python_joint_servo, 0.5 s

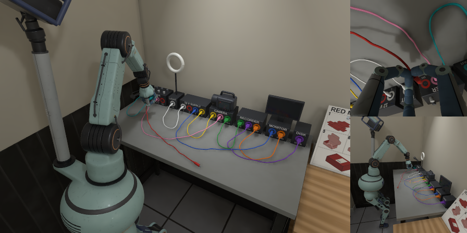R joints -22 27 101 -11 35 -3, 498 195 86, 19 2 -98, 81 55 17, 0, tips 0 -1 131, 10 8 131, -8 5 131. Torso joints 269. Base. Camera -443 -614 786, 70 46 -54, 53 -85 -4
arm.servo_j([-0.392, 0.468, 1.758, -0.198, 0.603, -0.052])
arm.gripper.move(0.000)
arm.move_thumb(0.000, -0.001, 0.131)
arm.move_index(0.010, 0.008, 0.131)
arm.move_middle(-0.008, 0.005, 0.131)
torso.move(0.269)
base.move(0.000, 0.000, 0.000)

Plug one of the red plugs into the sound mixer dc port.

arm.servo_j([-0.383, 0.615, 1.632, -0.252, 0.565, 0.123])
arm.gripper.move(0.017)
arm.move_thumb(0.000, 0.017, 0.114)
arm.move_index(-0.014, -0.007, 0.106)
arm.move_middle(0.015, -0.009, 0.107)
